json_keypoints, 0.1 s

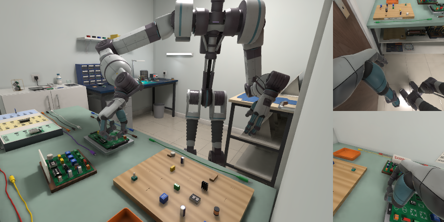R 555 -429 62, 24 25 -94, 77 -64 3, 0, tips 24 45 133, 27 71 136, 9 56 78. L 256 187 50, -40 -26 -88, -91 25 34, 119, tips 21 14 152, 30 -130 154, 6 -130 154. Base. Camera 1132 -182 376, -95 -8 -31, -9 100 2
{"right": {"points": [526.7, -458.9, 174.3, 547.7, -422.6, 61.4, 563.0, -435.3, 62.0], "thumb": [24.2, 45.2, 132.7], "index": [27.2, 71.1, 135.5], "middle": [8.8, 56.3, 78.4]}, "left": {"points": [303.9, 218.9, 155.8, 192.8, 204.4, 74.0, 319.0, 170.1, 26.9], "thumb": [21.4, 13.6, 151.9], "index": [29.9, -129.6, 153.6], "middle": [5.8, -130.1, 154.5]}, "base": [0.0, 0.0, 0.000]}

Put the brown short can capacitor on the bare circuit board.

{"right": {"points": [512.0, -495.7, 172.6, 532.2, -459.9, 59.4, 547.9, -473.1, 59.9], "thumb": [25.7, 55.1, 127.9], "index": [28.7, 61.7, 130.0], "middle": [8.8, 56.3, 78.3]}, "left": {"points": [303.8, 218.5, 155.2, 192.6, 204.3, 73.5, 318.7, 169.9, 26.2], "thumb": [21.3, 13.5, 151.9], "middle": [5.7, -130.1, 154.5]}, "base": [0.0, -0.1, 0.000]}
